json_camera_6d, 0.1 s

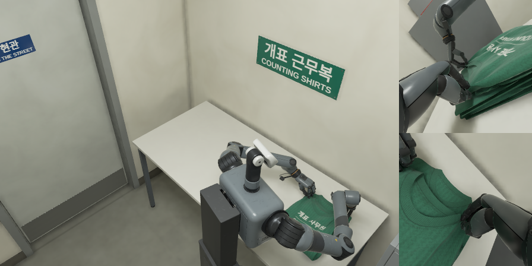R 793 470 1858, -20 88 43, 62 -22 75, 0, tips 18 44 121, 25 59 124, 6 58 124, -13 53 121. L 652 373 1975, 33 86 38, -66 -8 75, 0, tips 17 -35 124, 24 -52 125, 6 -51 125, -13 -48 121. Base. Camera 1668, -4 -75 -65
{"right": {"position": [0.793, 0.470, 1.858], "rotation": [-0.757, -0.418, 0.502, 0.621, -0.220, 0.753], "gripper": 0.000, "thumb": [0.018, 0.044, 0.121], "index": [0.025, 0.059, 0.124], "middle": [0.006, 0.058, 0.124], "ring": [-0.013, 0.053, 0.121]}, "left": {"position": [0.652, 0.373, 1.975], "rotation": [-0.679, 0.500, -0.537, -0.655, -0.083, 0.751], "gripper": 0.000, "thumb": [0.017, -0.035, 0.124], "index": [0.024, -0.052, 0.125], "middle": [0.006, -0.051, 0.125], "ring": [-0.013, -0.048, 0.121]}, "base": [0.000, 0.000, 0.000]}

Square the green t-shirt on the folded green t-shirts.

{"right": {"position": [0.799, 0.472, 1.866], "rotation": [-0.757, -0.418, 0.502, 0.618, -0.207, 0.758], "gripper": 0.000, "thumb": [0.020, 0.063, 0.111], "index": [0.024, 0.042, 0.118], "middle": [0.006, 0.051, 0.121], "ring": [-0.013, 0.053, 0.121]}, "left": {"position": [0.658, 0.375, 1.984], "rotation": [-0.678, 0.502, -0.537, -0.656, -0.084, 0.750], "gripper": 0.000, "thumb": [0.021, -0.068, 0.109], "index": [0.022, -0.031, 0.115], "middle": [0.006, -0.041, 0.119], "ring": [-0.013, -0.048, 0.121]}, "base": [0.000, 0.000, 0.000]}
